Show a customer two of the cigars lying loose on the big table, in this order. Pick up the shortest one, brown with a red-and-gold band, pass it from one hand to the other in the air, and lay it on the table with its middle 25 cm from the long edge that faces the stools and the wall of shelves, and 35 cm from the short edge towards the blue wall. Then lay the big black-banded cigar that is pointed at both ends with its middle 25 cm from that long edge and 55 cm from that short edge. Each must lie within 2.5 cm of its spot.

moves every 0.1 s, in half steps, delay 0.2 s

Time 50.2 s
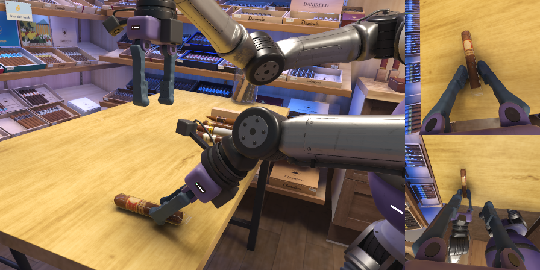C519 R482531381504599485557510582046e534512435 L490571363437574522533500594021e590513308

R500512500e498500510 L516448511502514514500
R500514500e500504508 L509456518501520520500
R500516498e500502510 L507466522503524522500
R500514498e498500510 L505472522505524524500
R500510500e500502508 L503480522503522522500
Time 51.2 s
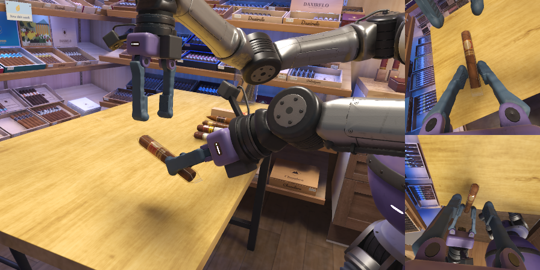C519 R482537380504599486557510582046e533513439 L494553370428554543557510582021e594507295

hold
R500522496
R502544494
R502552492
R500546494
R502538494
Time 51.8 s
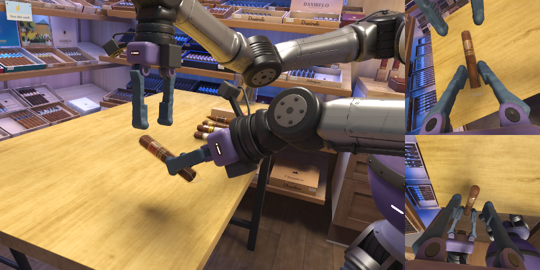C519 R482541379504599486557510582046e534515439 L494553370428554543556510582021e594507295

R502526496
R500512498
hold
hold
R500500500500500500472
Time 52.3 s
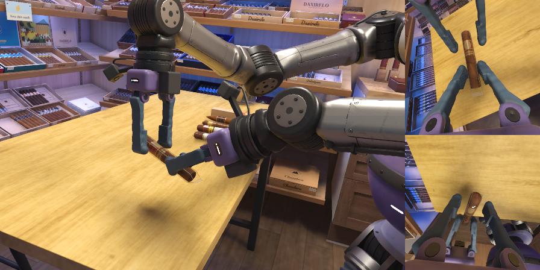C519 R483550378504599486557510582046e535520439 L494553370428554543556510582021e594507295

hold
hold
hold
hold
hold
